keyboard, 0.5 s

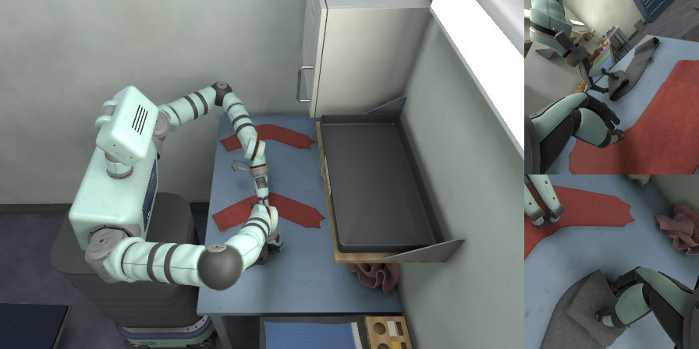R -20 1047 544, -50 87 -3, 86 50 6, 26, tips 13 18 104, 18 57 105, 4 57 106. L -25 1031 703, 4 99 -13, -28 14 95, 9, tips 13 -29 104, 18 -50 105, 3 -50 105. Base. Camera 1072, -2 77 63, 100 2 0

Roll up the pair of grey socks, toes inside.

R> a1 f3 l1 x26 thumb 0 5 0 index 0 -8 0 middle 0 -9 0
